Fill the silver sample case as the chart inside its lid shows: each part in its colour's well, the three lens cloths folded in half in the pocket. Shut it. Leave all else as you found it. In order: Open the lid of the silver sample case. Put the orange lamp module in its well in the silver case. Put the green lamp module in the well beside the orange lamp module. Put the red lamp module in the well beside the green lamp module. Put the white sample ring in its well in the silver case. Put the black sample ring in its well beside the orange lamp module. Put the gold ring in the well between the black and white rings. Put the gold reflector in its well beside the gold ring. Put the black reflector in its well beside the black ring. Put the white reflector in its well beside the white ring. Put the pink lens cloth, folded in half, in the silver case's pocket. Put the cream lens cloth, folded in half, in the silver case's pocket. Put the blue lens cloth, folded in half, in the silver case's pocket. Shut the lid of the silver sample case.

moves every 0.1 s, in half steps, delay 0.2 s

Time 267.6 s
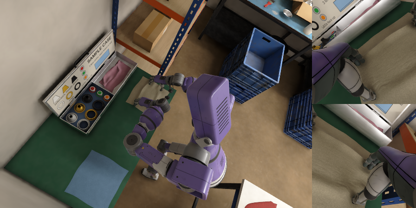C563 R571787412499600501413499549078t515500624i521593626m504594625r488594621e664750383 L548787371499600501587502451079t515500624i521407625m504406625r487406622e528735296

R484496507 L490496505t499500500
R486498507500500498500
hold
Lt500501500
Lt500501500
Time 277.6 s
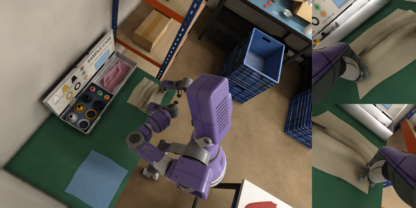C563 R586786404502600499413502549000t511556620i521544623m504560626r488547621e678746372 L564787364500600500588500452000t513439617i521454623m504457620r487453622e532738298

R519506489 L514506493
R519504491 L514504493
R519506491 L514504493
R519506491 L514504493
R516506493 L512504495
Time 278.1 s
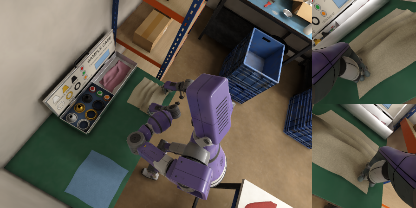C563 R590786402502600499413502549000t511556620i521544623m504560626r488547621e681745369 L566787363500600500588500452000t513439617i521454623m504457620r487453622e533738298

R510506495
hold
hold
hold
R504494498 L504492500
R504482498 L504482500
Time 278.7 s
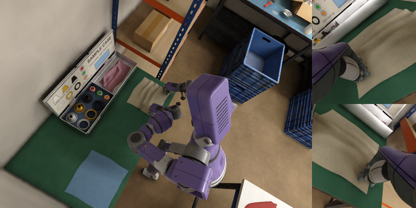C563 R591786400502600499413502549000t511556620i521544623m504560626r488547621e683744366 L567787362500600500588500452000t513439617i521454623m504457620r487453622e534739299

R498474502 L498474502
R494474502 L494474502
R496484502 L496484502
Rt509529479i498482488r500504500 L498494500t506484489i498515492m501502499r500496500
Rt508522486i499486491m500487494 Lt504490495i499510493m500500501
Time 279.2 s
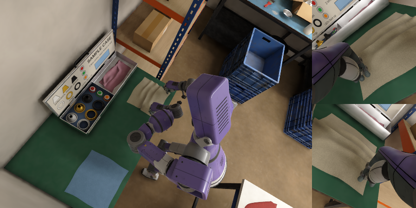C563 R591781401503600499413503549000t511556620i521544623m504560626r488547621e683743369 L567782362500600500587500451000t513439617i521455623m504457620r487453622e533736300

R500500500t506515492i500492494m500489496 Lt502496499i500507495m500498501
Rt505510496i501496496m500491497 Lt502500502i501504496m499495503
R496500502t505497502i503506499m500501499r499509502 L496500502t501511506i502494500m498487505r500492501
R492498505t503473507i503525503m500513500r499519502 L494498504t498533510i500476503m498474505r500482501
R488498507t500457507i504542503m500524501r500530500 L490498505t497547509i501466502m497468504r500471500
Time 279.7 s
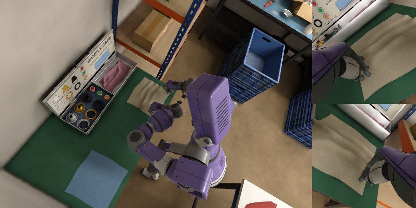C563 R591781401503600499413503549000t512556621i522542620m503560627r487553622e682743369 L566782362500600500587500451000t515439618i524454621m504455621r487447622e532736300

R485498509500500502500t499452506i503536503m500520501r501523499 L486498507i503471502m498468502r501479499
R481498511t501470500i500524499m501517499 L483498509t501532503i501476501m501480500
R479498511502500502500t502487498i498510500r500509499 L483496509t501514498i498491500m501491499r500494499
R479496511i497504501m501505499 L481496509i497496501m501497500
R481496509 L481496509m501499500
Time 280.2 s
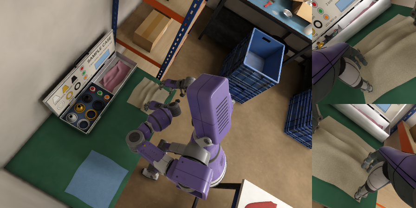C563 R587780403502600499413502549065t512507627i524587623m503587626r487583622e679744374 L563781364500600500587500451053t513485627i525418623m502417625r488420622e531734299

R481498509500502502500t501499499r500502500 L481496509502500502500t501501499i499500501m501500501
R479498511t501500499m500499499 L483496509
R479498511 L483496509e496500494
R481498511t501500499i499500501 L481496509t501500499i499501501m501501500
R481496511t501500499 L480498507
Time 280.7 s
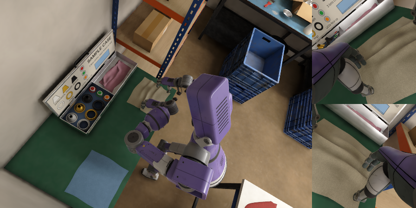C563 R581780406501600500413501550066t514506625i522588624m504587625r487588622e674745378 L558780367499600500587501451057t514489625i522417624m503417625r487417622e529733298

R479496511500500502500 L483496509
R479498511 L483496509
R481498511502502502500i500499500 L483498509
R481498511 L481500509
R481502511 L481502509
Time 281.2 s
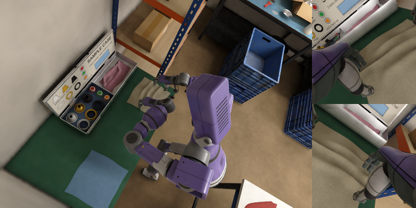C563 R576779409499600500414499550066t515506624i521587625m504587625r487588622e669746383 L553779369499600500587501451056t515489624i521418625m504417625r487417622e527731298

R481506511 L484508507
R483510509 L486512507
R486516507 L492516505
R490520505 L494520502
R496522502 L496520500
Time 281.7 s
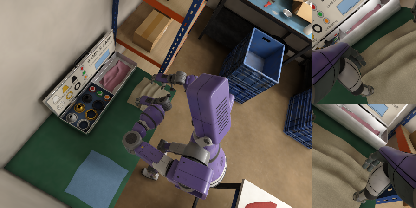C563 R571781412499600501414499550066t515506624i521587625m504587625r487588622e665747386 L549781371499600500587501451056t515489624i521418625m504417625r487417622e527731297

R498518500 L500518500
R500514500 L500514500
R500510500 L500510500
R500506500
hold
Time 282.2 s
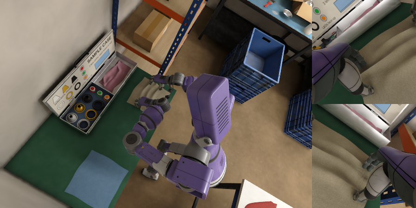C563 R570785412499600501414499551066t515506624i521587625m504587625r487588622e664749385 L548786371499600500587501451056t515489624i521418625m504417625r487417622e527733297

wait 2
R500504500 L500504500
R500510500 L500508500
R500512500 L500510500
R500510500 L500510500
R502512500 L500512500
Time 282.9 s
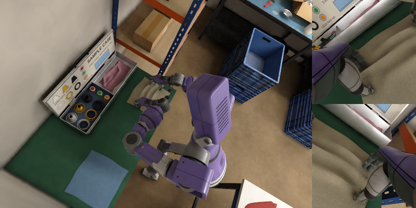C563 R570787412499600501414499550066t515506624i521587625m504587625r487588622e664749384 L548787371499600500587501451056t515489624i521418625m504417625r487417622e528733297

L500510500t501499500
R502510500 Lm500500501
R500508500t501501501m501499501 L502508500
hold
hold
L500508500t502499501m500500501
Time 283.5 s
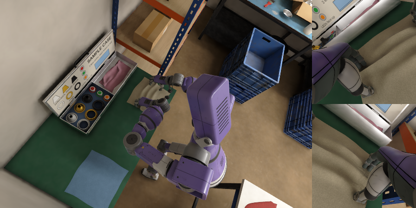C563 R570787412499600501414499550066t515506624i521587625m504587625r487588622e664749384 L548787372499600501587501451057t514489624i521418625m504418625r487417622e528733297

hold
Lt502498501
hold
Lt502494500
Lt503490500
Rm501500500
L500508500
Rt501501500
hold
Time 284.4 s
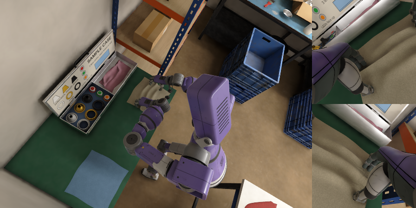C563 R570787412499600501414499551066t515506625i521587625m504587625r487588622e664749384 L549786371499600500587501451055t515487625i521418625m504417626r487417622e528733297

hold
hold
hold
Rt501501500m500499500
hold
hold
Rt502512500
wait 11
R498508502498500500500
hold
hold
hold
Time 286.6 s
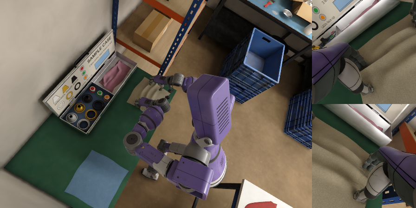C563 R570787412500600501414500550063t515509625i521587625m504588625r487588622e664749384 L549786371499600500587501451054t515486625i521418625m504416626r487417622e528733297

Lt503485500
Lt504480500
hold
L494510502500498500500
hold
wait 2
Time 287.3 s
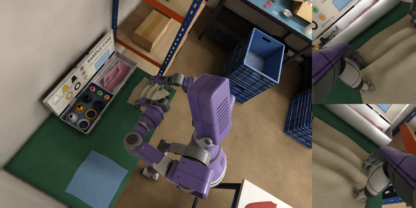C563 R570787412500600500414500550062t515511625i521587625m504588625r487588622e664749385 L549786371501600500587499451049t515481627i521418625m504417626r487417622e528733297

hold
hold
Rt502514500
Rt503520500
hold
hold
L494510502500500502500
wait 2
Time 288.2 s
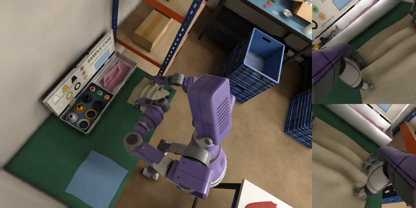C563 R571786412500600500413500550057t515515626i521587625m504587625r487588622e664749385 L549786371501600500587499451048t515480627i521418625m504417626r487417622e528733297

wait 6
R496508504 L494508502
hold
hold
R496508502500500500500 L494508502500500500500
hold
R494508504 L494508502500498498500
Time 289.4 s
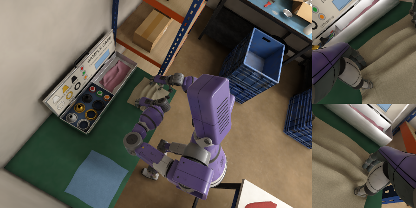C563 R571786412501600500413501550054t516517626i521587625m504587625r487588622e664749385 L549786371501600500587499451044t516477627i521418625m504417626r487417622e528733297

R496508502500502500500
L496506500498500498500
R496506502500500498500
L498506500498500498500
R498506502498500498500
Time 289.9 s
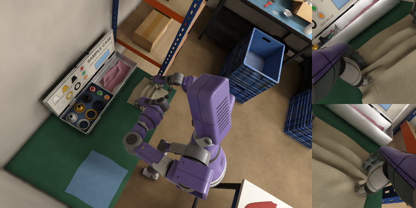C563 R570786412502600499414502550045t517526625i521587625m504585625r487588622e663749386 L548786372502600499587498451033t518467625i521418625m504419625r487417622e527733297

L500506498498500496500
R500506500498500498500
hold
L498506500
hold
hold
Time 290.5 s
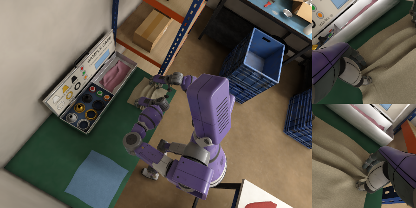C563 R570786412503600499414503550040t518530625i521587625m504584625r487588622e663749386 L548786372503600499587497451033t518467625i521418625m504420625r487417622e527733296

L500506498
R502506500500500500500 L500508498500500502500
R502508500500500502500
R502508500500500502500 L500508498500500502500
hold
R500508502500500500500
hold
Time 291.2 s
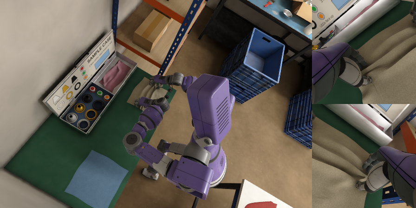C563 R570787412501600500413501550040t518531625i521587625m504585625r487588622e664749385 L548787372501600500587499451033t518467625i521418625m504420625r487417622e527733297

hold
Li500507500m500507500r500508500
Li500511501m499511501r499512501
Li500510501r500512501
Li500511500m499511500r500512500
Li500511499m500513499r501510499
Lm500513499
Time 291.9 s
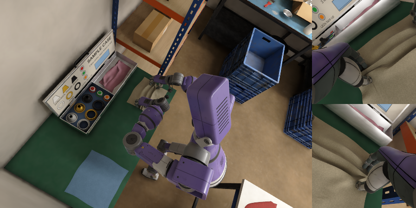C563 R570787412501600500413501550040t518530625i521587625m504584625r487588622e664749385 L548786372500600500587500451026t519467625i521428626m504423627r487429622e527732297

Lm500513499
hold
hold
hold
Ri500492500m500493500r500493500
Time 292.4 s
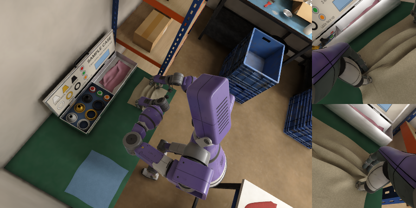C563 R570787412501600500413501550040t518530625i521587625m504585625r487588622e664749385 L548786372500600500587500451017t519466625i521438625m503431627r488437621e527732297

Ri501488501m499489501r499486500
R500508500i500488501r500486500
Ri500489501m500488501r500487500
Ri499489500m500487500r501490500
Rm500487499
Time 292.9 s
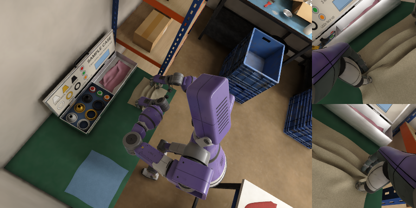C563 R570786412500600500413500550032t518529625i521573626m504579626r487572622e664749385 L548786372500600500587500451017t519466625i521438625m503431627r488437621e527732297

Ri500495499m500487498
hold
hold
hold
hold
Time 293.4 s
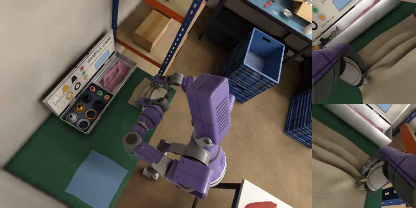C563 R570786412500600501413500550022t518531625i521565625m504571626r488566622e664749385 L548786372500600500587500451017t519466625i521438625m503431627r488437621e527732297

hold
R504508498498502500500 L506508498500500498500
L506506496500500500500
R506506498500500502500 L506506496500500502500
R504506500502500504500 L506506498502498504500
R504506500502500504500 L504506498502498504500
R502506500500500504500 L504506500502500504500
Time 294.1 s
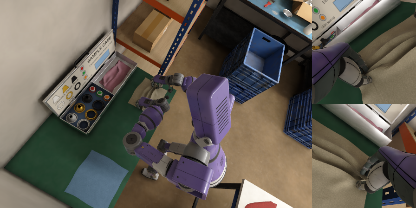C563 R570786412499600501413499550019t518532624i521565625m504568626r488566622e664749384 L548786372499600501587501451015t519466625i521438625m503434626r488437621e527733297

R502506500500500504500 L502504500
L500506500
hold
hold
Li500509499m500508500r500510499
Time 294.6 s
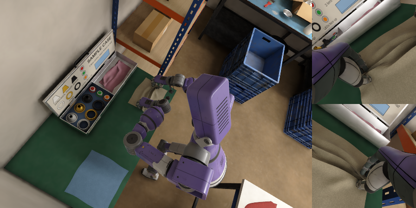C563 R570786412495600502414495550018t519532624i521565625m504566625r488566622e666749382 L549786372496600503587505452012t518465625i521438625m504438626r488437621e528733297

Li499513496m501514494r501514495
Li499513496r501513495
hold
hold
hold
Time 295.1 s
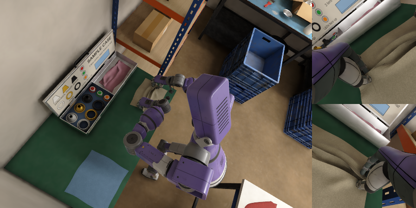C563 R570786412495600502414495550018t519532624i521565625m504566625r488566622e666749382 L548786372496600503587505452001t518465625i521448623m505450621r488451617e528733297

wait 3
Ri500488498m501487497r500486496
hold
Ri500487497m500487496r501486496
Ri499491497m500492497r501493497
hold
hold
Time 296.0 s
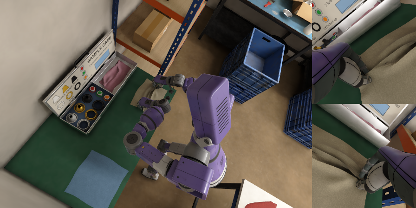C563 R570786412495600502414495550005t519532624i521552623m504552622r488551618e666749382 L548786372496600503587505452001t518466625i521448623m505451620r488452616e528733297

Rr500499500
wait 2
Rt496505500i501503503m500503505r499504505 Lt497495500i500499502m499496505r499496505
hold
Rt497506500i500501502m500502504r499502504 Lt497494500i500501502m500498504r499498504
Rt497507500i500496501m499498502r500497501 Lt498496499i500505500m500503501r500503501
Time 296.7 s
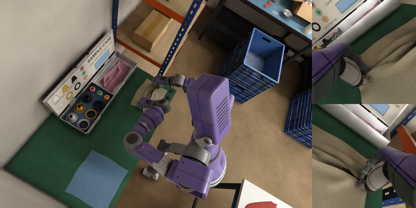C563 R570786412495600502414495550003t518533625i521552624m504550623r488550619e666750382 L549786372496600503587504452002t517465625i521446625m504449623r488450620e528733297

Rt497508499r500495500 L498506498t498498499i500508498m500505500r500505500
Rt497503499i500495499m500497501 Lm500505500
R502506502t498508498i500498500m501500500 Lt499487496i499509497m500502499
Rt500525492i499490496m501496498 Lt501470488i498517493m501505496
Rt503540482i498482491m501492495 Lt504457477i497525487m501509493
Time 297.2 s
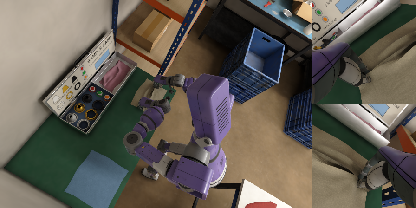C563 R570786412495600503414494550001t517533626i521550626m504548625r487547621e666749382 L549786372496600503587505452000t517464625i521448626m504451626r487453622e528733297

Rt505549472i497475486m501487493 Lt505455473i497528485m501511493
Rm501486492
R502508500
Rt505546472i497473485
R502506500 Lt504456473
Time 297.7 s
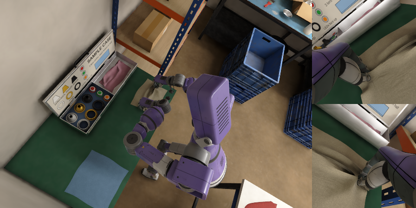C563 R570786412495600503414494550000t517538625i521551626m503546624r487547621e666749382 L549786371496600503587505451000t517460624i522447626m506451625r487453621e528733297

Rt505546472
Li496530484
hold
Lm499512493
hold
hold
